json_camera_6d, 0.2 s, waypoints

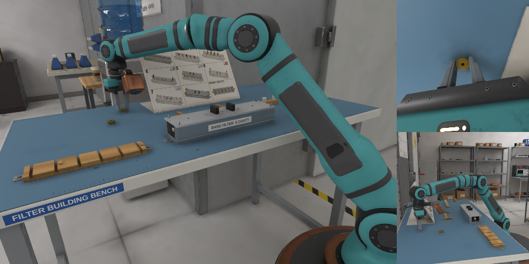R -309 -100 1068, 4 93 35, 76 -26 60, 27. Camera 295, -4 -93 -36
{"arm": {"position": [-0.309, -0.100, 1.068], "rotation": [-0.650, -0.247, 0.719, 0.759, -0.255, 0.599], "gripper": 0.027}}

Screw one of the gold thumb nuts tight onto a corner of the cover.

{"arm": {"position": [-0.300, -0.122, 1.038], "rotation": [-0.650, -0.248, 0.718, 0.759, -0.254, 0.599], "gripper": 0.000}}
